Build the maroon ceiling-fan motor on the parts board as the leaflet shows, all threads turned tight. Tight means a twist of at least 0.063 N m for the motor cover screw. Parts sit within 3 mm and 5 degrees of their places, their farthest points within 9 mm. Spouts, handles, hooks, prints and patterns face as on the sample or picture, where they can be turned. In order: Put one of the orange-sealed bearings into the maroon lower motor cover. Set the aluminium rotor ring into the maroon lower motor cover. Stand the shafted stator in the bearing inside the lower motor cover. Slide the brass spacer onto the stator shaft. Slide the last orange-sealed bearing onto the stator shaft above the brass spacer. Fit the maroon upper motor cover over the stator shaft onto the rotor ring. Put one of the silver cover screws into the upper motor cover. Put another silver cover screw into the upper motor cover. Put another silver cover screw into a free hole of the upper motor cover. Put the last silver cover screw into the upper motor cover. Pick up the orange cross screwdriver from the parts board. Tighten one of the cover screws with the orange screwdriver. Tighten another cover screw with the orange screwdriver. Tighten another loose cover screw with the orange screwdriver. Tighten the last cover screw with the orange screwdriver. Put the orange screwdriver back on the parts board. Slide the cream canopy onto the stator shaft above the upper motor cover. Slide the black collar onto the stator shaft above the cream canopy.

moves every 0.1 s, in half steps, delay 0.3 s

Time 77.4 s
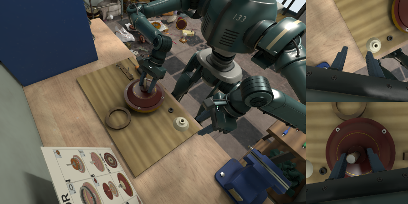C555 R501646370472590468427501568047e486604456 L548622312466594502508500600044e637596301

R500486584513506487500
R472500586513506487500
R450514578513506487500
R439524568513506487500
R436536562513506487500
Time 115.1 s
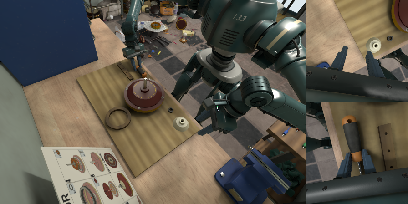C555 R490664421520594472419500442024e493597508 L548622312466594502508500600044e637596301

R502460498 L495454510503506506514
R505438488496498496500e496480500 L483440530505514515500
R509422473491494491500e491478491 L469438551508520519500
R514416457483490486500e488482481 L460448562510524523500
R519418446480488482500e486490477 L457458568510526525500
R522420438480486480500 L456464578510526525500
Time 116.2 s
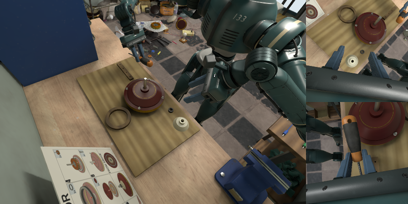C555 R495633404539583459426502433024e488592500 L535602336445580526537495593058e625597300

R520434442481490484500 L463472569510524525500
R517446453485492487500 L470476557510520521500
R511458465491496493500 L477480546505512513500
R506472477496498498500 L480486536502504504500
R503488488 L488494519
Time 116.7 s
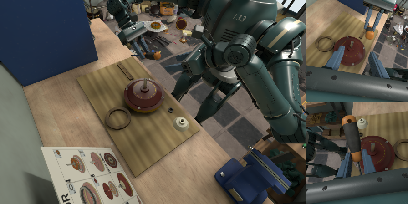C555 R501613386557566451434501425024e484592485 L522592359438562548560499580058e610602303

L497500506
R500502500
hold
hold
hold
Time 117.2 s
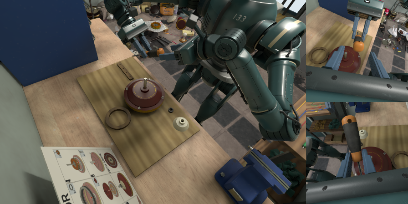C555 R503606380560562450436500423024e483592479 L518589367437557552564500577058e603603305

L491508509
L480518520500500502500
L473524526
L473524526
L473524526
L474524524
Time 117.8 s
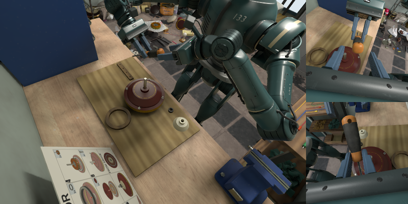C555 R503607380560562450436500423024e483592479 L516592369437557552564500577058e601604305

L476520520
L483516514
L491508507
hold
hold
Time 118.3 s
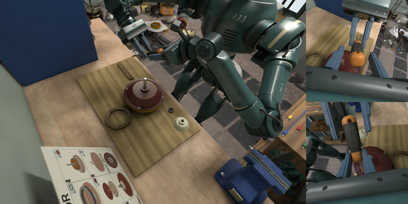C555 R503607380560562450436500423024e483592479 L508598376437557552564501577058e595607309

L500500500500502500461
hold
hold
hold
hold
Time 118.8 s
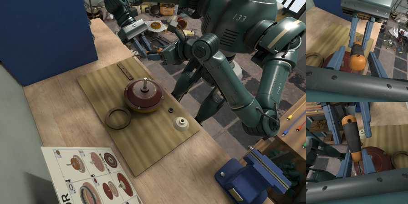C555 R503607380560562450436500423024e483592479 L507599377437557553565501576050e594608310

hold
hold
hold
R500500500500500500514
hold
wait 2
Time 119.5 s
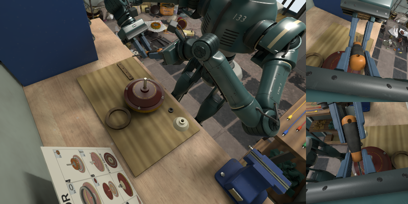C555 R503607380560562450436500423024e483592479 L507599377437557553565501576030e594608310

hold
hold
R493494505500500500516
R487486511
R478476518
R474470524
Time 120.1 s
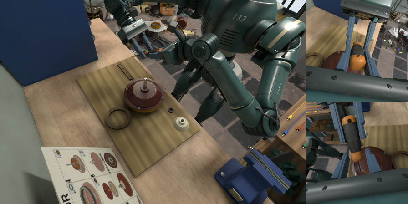C555 R503607380560562450436500423038e483592479 L507599377437557553565501576030e594608310

R480470518504508500500
R487474513508516501500 L500500500502498498500
R482482520512522503500 L498496502507488487500
R475492534514530503500e508476545 L495494506513478471500
R470502539516534504500e511478553 L495492512521464454500
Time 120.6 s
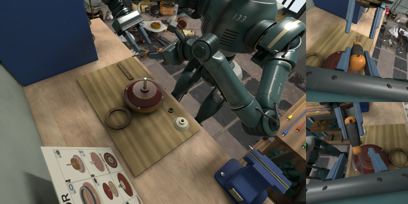C555 R497600385559563449434501425054e483589482 L507599377437557553565501576030e594608310

R472512537516534506500 L495490514526450442500
R472520537516532506500 L499492514524444440500
R468524543516532504500 L503498514522440442500
R463526549516534504500 L507500515520436444500
R463530553516534504500 L509504515517432445500
